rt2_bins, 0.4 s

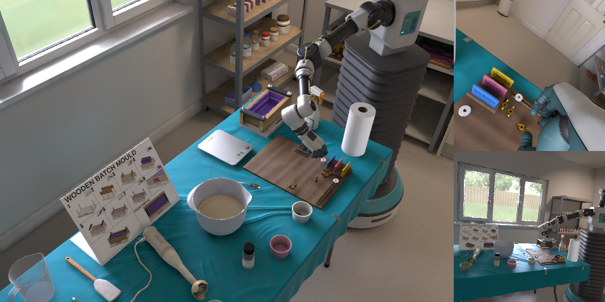R 337 -608 127, -6 10 -99, 83 55 1, 15, tips 17 26 106, 17 68 107, 6 43 74, -10 40 66, -21 39 60. Base. Camera 1510 -1497 1434, -69 29 -67, 38 92 0

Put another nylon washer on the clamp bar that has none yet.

0 129 128 128 128 129 128 215 128 128 128 128 128 128 128 128 128 128 128 128 128 128 128 141 105 148
